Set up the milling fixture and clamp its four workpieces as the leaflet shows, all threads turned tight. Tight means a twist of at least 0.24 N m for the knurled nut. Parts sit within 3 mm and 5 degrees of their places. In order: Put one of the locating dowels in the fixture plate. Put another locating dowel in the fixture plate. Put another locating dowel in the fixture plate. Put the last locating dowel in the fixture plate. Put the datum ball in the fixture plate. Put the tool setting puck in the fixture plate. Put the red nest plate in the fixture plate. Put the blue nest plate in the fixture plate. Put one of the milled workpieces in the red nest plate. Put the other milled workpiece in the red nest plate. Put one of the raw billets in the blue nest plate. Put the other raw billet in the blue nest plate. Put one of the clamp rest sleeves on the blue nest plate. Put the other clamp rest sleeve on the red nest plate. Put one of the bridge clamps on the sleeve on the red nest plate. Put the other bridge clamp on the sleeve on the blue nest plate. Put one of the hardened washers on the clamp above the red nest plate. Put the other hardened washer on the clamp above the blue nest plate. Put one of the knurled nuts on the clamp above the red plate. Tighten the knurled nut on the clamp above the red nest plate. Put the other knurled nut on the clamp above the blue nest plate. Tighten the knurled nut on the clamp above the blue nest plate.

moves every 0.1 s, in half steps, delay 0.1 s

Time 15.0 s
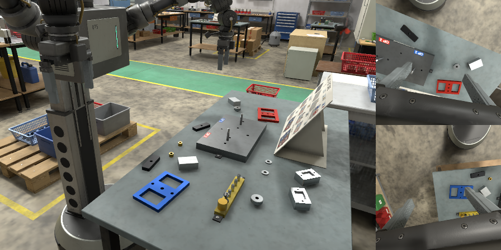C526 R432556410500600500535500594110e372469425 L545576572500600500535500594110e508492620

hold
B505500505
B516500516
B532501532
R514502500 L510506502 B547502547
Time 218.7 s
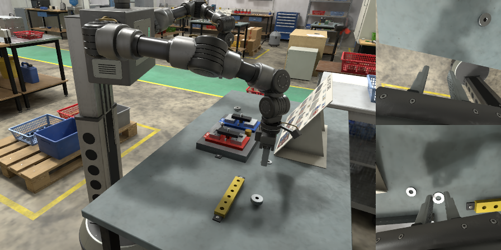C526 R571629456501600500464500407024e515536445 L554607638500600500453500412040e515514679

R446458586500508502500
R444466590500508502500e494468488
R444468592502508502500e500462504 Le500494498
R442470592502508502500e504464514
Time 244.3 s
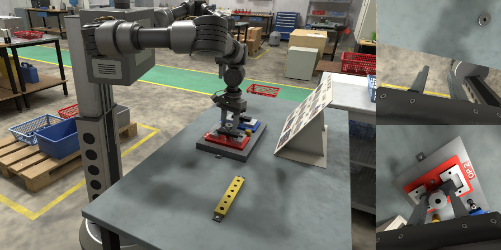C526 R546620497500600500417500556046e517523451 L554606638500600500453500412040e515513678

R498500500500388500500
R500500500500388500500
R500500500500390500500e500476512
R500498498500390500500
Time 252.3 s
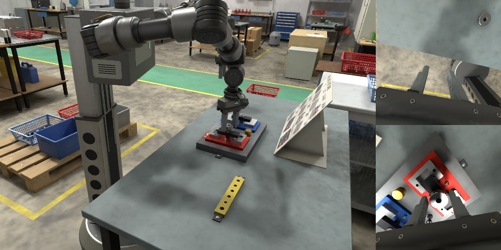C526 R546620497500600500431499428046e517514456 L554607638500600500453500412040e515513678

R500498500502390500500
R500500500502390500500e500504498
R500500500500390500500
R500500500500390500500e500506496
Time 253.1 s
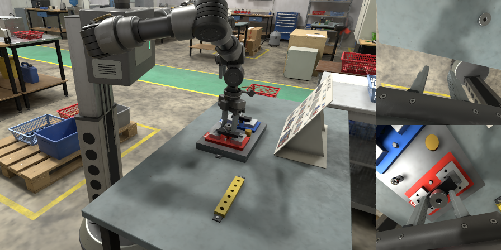C526 R546620497500600500571500429046e517514456 L554606638500600500453500412040e515513678

R500500500500388500500e500502498
R500498500500390500500
R498500500500390502500e500506496
R500500500500390502500
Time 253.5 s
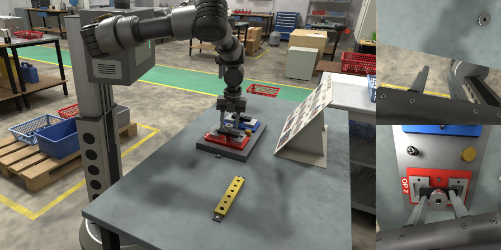C526 R546620497500600499600500499046e517514456 L554607638500600500453500412040e515513678

R500502500502390502500e500502498
R500498500502396500500e500500498
R498500500500432500500
hold
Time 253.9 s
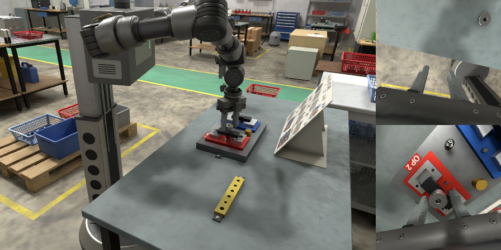C526 R546620497500600500579500562046e517514456 L554607638500600500453500412040e515513678

R500500500500496500500
R500500500500500500460
R500500500500500500460
R500500500500500500460
R500498500500500500460
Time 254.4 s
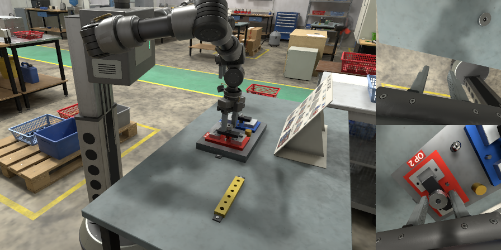C526 R546620497499600500577501563036e517514456 L554607638500600500453500412040e515513678

hold
hold
R500498500500508500500
R500500500500546500500
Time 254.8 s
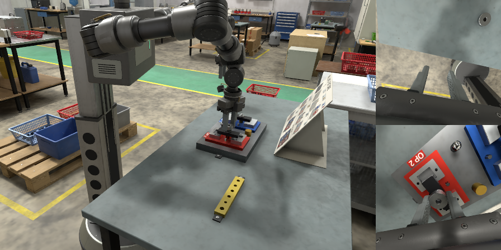C526 R546620497499600500578501563035e517514456 L554607637500600500453500412040e515513678

R500500500500590498500
R500500500500614498500
R500500500500618500500
R500500500500618500500
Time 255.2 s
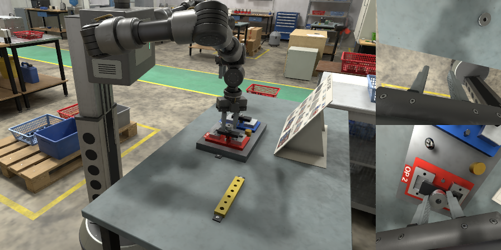C526 R546620497499600500600501497035e517518453 L554607638500600500453500412040e515513678

R500500500500620498500
R498500500500620498500
R498500500500620500500e500520494
R498500500500618500500
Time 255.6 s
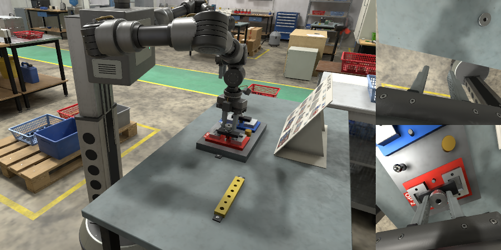C526 R546620497500600500565500424035e517523451 L554607637500600500453500412040e515513678

R498500500498620500500
R498500500498618500500e500514496
R498500500500618500500e500498502
R498500502500618500500
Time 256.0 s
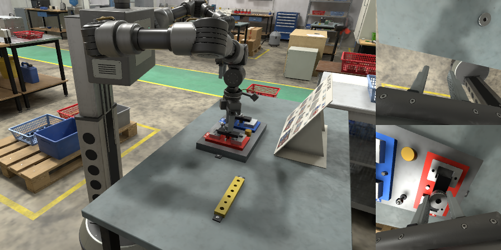C526 R546620497500600500487500401035e517526450 L554607637500600500453500412040e515513678

R498500502498618500500e502496506
R498500502500620500500
R498500502500620500500e500502500
R498500502500618500500e500498500
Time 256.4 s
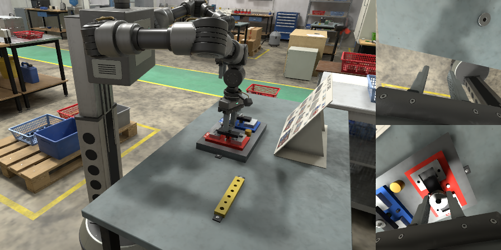C526 R546620497500600500418500443035e517527449 L554607637500600500453500412040e515513678

R498500504500618500500
R498500504500618500500e502498506
R500500504500620500500e502500506
R500500504500618500500e500498500
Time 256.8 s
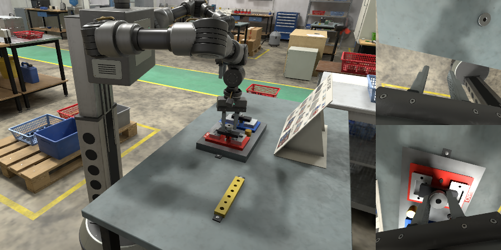C526 R546620497500600500403500522035e517526450 L554606637500600500453500412040e515513678

R500500504500620500500e500498500
R500500504500618500500 L500500502
R500500504500618500500e500494500
R500500504500620500500
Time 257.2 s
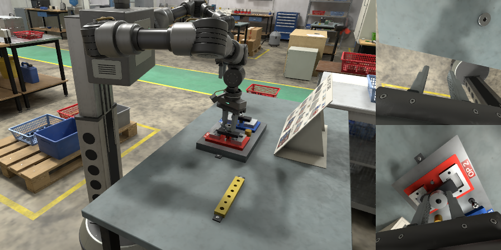C526 R546620497499600500452500587035e517526450 L554607637500600500453500412040e515514678

R502500502500612500500e500506498
R500500502500574498500
R500500502500530498500
L500500500
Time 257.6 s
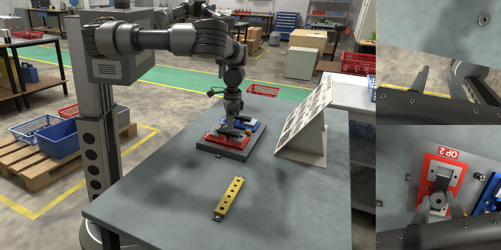C526 R546620497500600500503500600035e517527449 L554607638500600500453500412040e515513678

R500500502500500500500
hold
R500500502500500500511
hold
L500500500
hold
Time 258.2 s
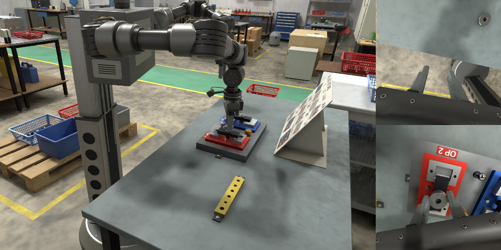C526 R546620497500600500503500600046e517527449 L554606638500600500453500412040e515513678

R500498498500476500500
R500500498500436500500
R500500498500402500500
R500500500500390500500e502478512
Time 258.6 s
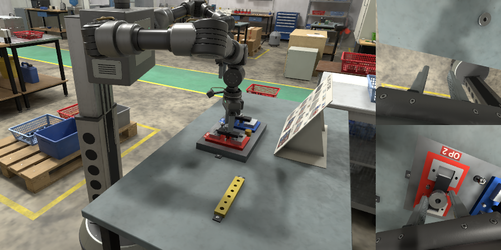C526 R546620497500600500475500597046e517526450 L554606638500600500453500412040e515513678

R500498500500390500500
R500498500500390500500
R500500500500390500500e500476510
R500500500500390500500
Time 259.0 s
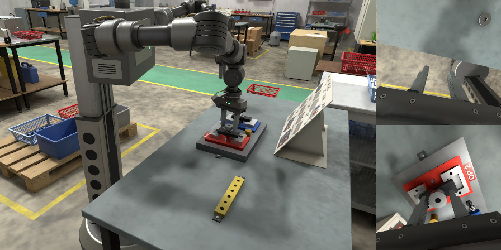C526 R546620497500600500414500552046e517521452 L554607638500600500453500412040e515513678

R500498500500390500500
R500498500500390500500e500474514
R500500500500388500500
R498500500500388500500
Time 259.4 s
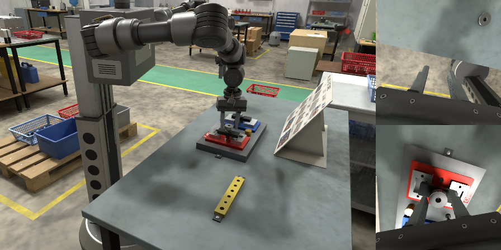C526 R546620497500600500403500477046e517516455 L554606638500600500453500412040e515513678

R498500500500390500500
R500500500500390500500e500492504
R500500498500390500500
R500500498500390500500e500504498
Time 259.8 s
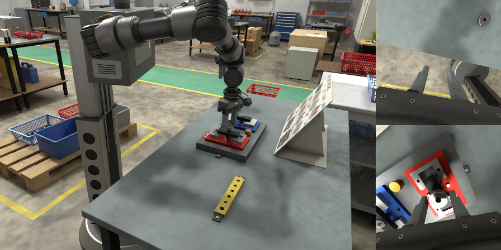C526 R546620497500600500447500415046e517514456 L554606638500600500453500412040e515513678

R500500500500390500500
R500500500500390500500e500506498
R500498500500390500500
R500500500500390500500e500502498
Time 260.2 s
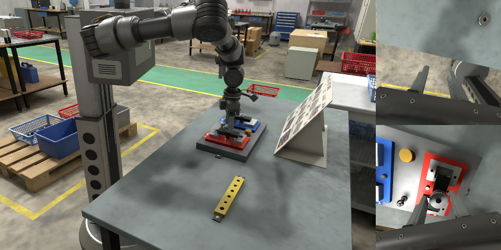C526 R546620497500600500521500402046e517514456 L554607638500600500453500412040e515514678

R500498500500390500500e500500498
R500500500500390502500
R500500500500388500500e500502500
R500500500500390500500
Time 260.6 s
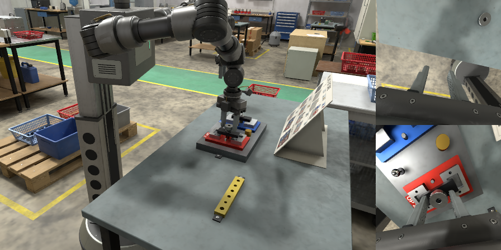C526 R546620497500600500583500445046e517514456 L554606637500600500453500412040e515513678

R498500498500390500500e500504496
R500498500500390500500
R498500500500390500500e500506496
R500500500500390502500
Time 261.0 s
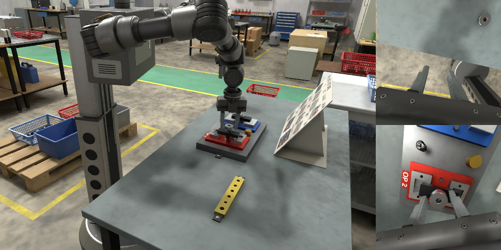C526 R546620497500600500598500519046e517514456 L554606638500600500453500412040e515513678

R500500500500412502500
R502498500500454500500
hold
hold
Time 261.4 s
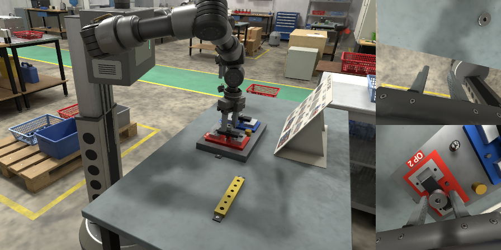C526 R546620497500600500577500564046e517513457 L554606638500600500453500412040e515513678

R500500500500500500460
R500500500500500500460
R498500500500500500460
R500500500502502500464
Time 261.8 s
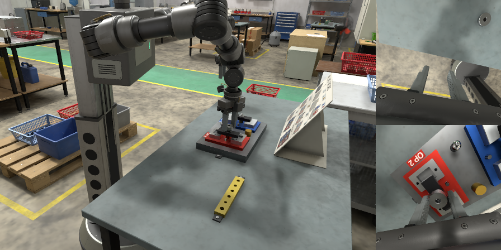C526 R546620497500600499577501564035e517513457 L554606638500600500453500412040e515513678

hold
R500500500500500500500
R500500500500524500500
R500500500500568500500
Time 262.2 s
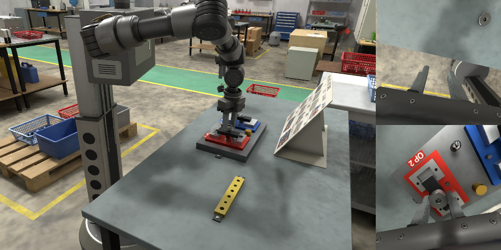C526 R546620497499600500578500563035e517513457 L554606638500600500453500412040e515513678

R500500500500604498500
R500500500500618498500
R500500500500620500500
R500500500500620500500
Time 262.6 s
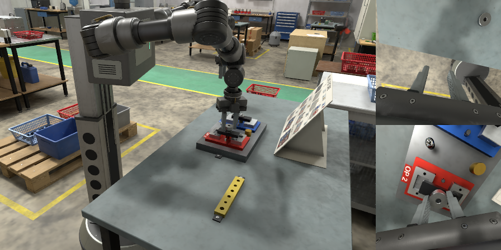C526 R546620497500600500600500497035e517518453 L554607638500600500453500412040e515513678

R500500500500620500500
R498500500500620500500
R498500500498618500500
R498500500498618500500
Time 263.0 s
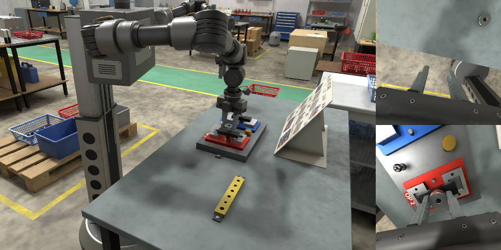C526 R546620497500600500565500424035e517524450 L554607638500600500453500412040e515513678

R498500500500618500500e500520496
R498500500500618500500e500506500
R498500502498620500500e502498504
R498500502498620500500
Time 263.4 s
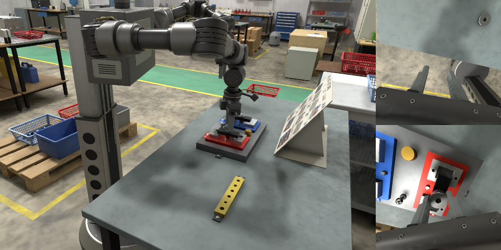C526 R546620497500600500487500401035e517526450 L554607638500600500453500412040e515513678

R498500502498620500500e502498506
R498500502500618500500
R498500502500618500500e500498502
R498500502500620500500e500496502
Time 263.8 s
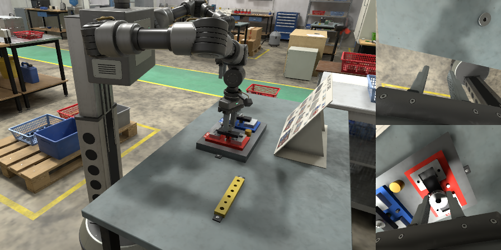C526 R546620497500600500418500443035e517527449 L554607638500600500453500412040e515513678

R500500502500620500500
R498500502500618500500e502500506
R500500502500620500500
R500500502500620500500e500498500
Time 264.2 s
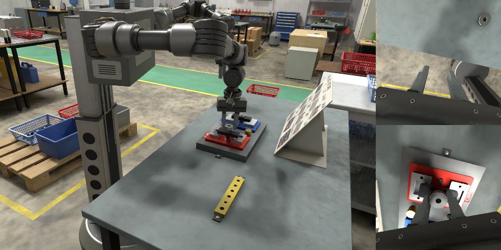C526 R546620497500600500402500522035e517527449 L554606637500600500453500412040e515513678

R500500502500620500500e500494502
R500500502500618500500
R500500502500620500500e500502500
R500500502500618500500e500498500
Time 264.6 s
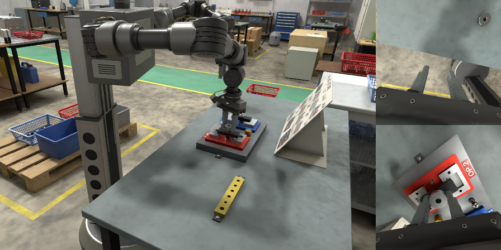C526 R546620497500600500451500587035e517527449 L554606638500600500453500412040e515513678

R500500502500594500500
R500500502500550500500
hold
hold
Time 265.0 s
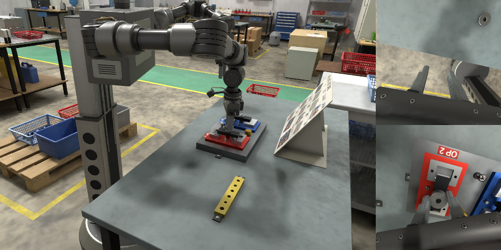C526 R546620497500600500502500600035e517527449 L554606638500600500453500412040e515513678

hold
R500500502500500500511
hold
hold
hold
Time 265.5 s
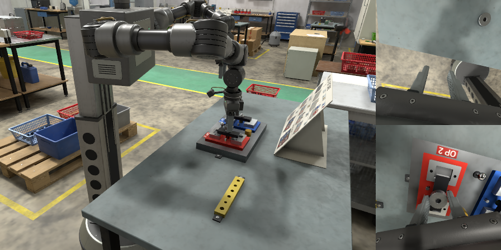C526 R546620497500600500503500600046e517527449 L554606638500600500453500412040e515513678

hold
R500500498
R500500498500474500500
R500500498500430500500
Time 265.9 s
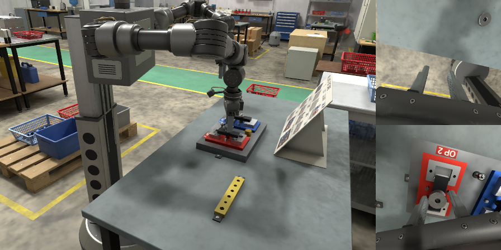C526 R546621497500600500497500600046e517527450 L554606638500600500453500412040e515513678

R500500500500396500500e502480510
R498500500500382500500
R498500500500382500500
R500500500500382500500e500474510
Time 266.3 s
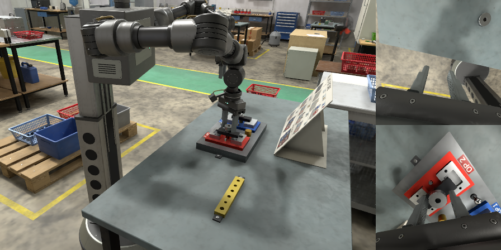C526 R546621497500600500428500570046e517523451 L554607638500600500453500412040e515513678

R500498498500382500500
R500498500500380500500
R500500500500380500500e500474514
R500500500500382500500
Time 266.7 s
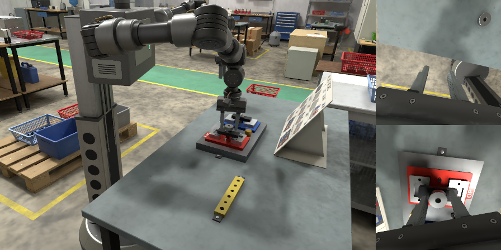C526 R546621497500600500400500494046e517518454 L554606638500600500453500412040e515513678

R500498500500380500500
R500498500500380500500
R500500500500380500500e500490506
R498500500500382500500e500498500
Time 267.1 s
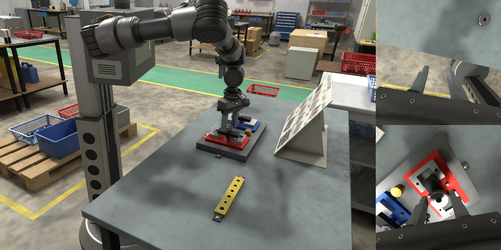C526 R546620497500600500438500422046e517514456 L554606638500600500453500412040e515513678

R500500500500382500500e500502498
R500500498500382500500e500502498
R500500500500382500500e500502498
R500500500500380502500
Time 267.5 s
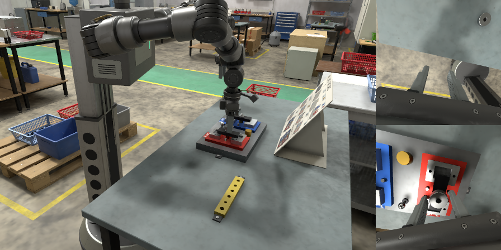C526 R546620497500600500515500401046e517515456 L554606638500600500453500412040e515513678

R500500500500380502500e500500500
R500498500500382500500
R498500500502382500500e500506496
R500500500500382500500
